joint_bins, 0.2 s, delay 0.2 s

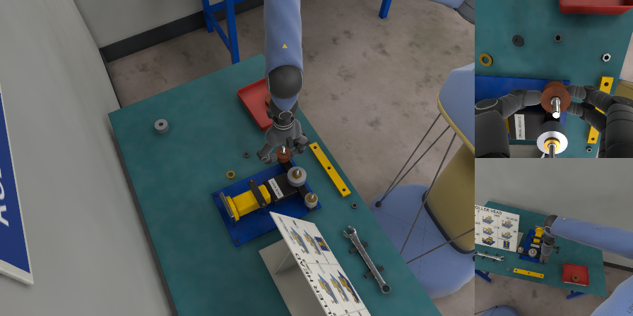R joints 109 44 -124 122 -65 1 -19, 629 -244 75, 0 0 -100, -100 -7 0, 37, tips 0 -30 159, 15 29 160, -15 29 160. Torso joints 750. Base. Camera 909 352 1182, -11 -50 -86, -93 35 -8

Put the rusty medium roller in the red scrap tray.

133 129 131 130 124 133 129 37 128 128 128 128 128 128 128 128 128 128 128 128 128
